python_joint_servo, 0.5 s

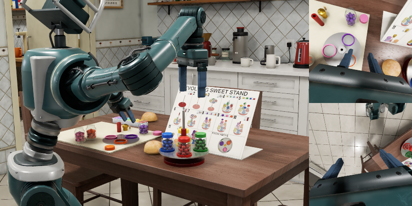R joints 130 76 -98 113 -67 115 -139, 339 -362 370, -1 0 -100, 0 100 0, 110. L joints 103 91 -123 131 42 -65 -100, 395 411 123, 50 23 -84, 44 -90 1, 46. Torso joints 364. Base. Camera -233 -1522 575, 36 92 -18, 93 -37 -2
right.servo_j([2.276, 1.327, -1.717, 1.966, -1.177, 1.999, -2.429])
right.gripper.move(0.110)
left.servo_j([1.793, 1.589, -2.152, 2.282, 0.734, -1.127, -1.747])
left.gripper.move(0.046)
torso.move(0.364)
base.move(0.000, 0.000, 0.000)

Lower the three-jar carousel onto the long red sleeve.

right.servo_j([2.276, 1.327, -1.717, 1.967, -1.178, 1.999, -2.428])
left.servo_j([1.692, 1.728, -2.177, 2.124, 0.694, -0.878, -1.920])
